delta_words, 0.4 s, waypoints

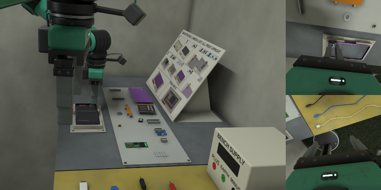R -97 188 452, 0 100 0, 8 0 -100, 110. L -134 407 1008, -1 100 0, 17 0 -99, 13. Base. Camera 451, 3 35 94, 100 -10 0

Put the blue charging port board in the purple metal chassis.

R right 1 tipaway 0 L right 72 up 9 near 41 tipnear 1 cw 25 tipleft 4 open 14 B500500500
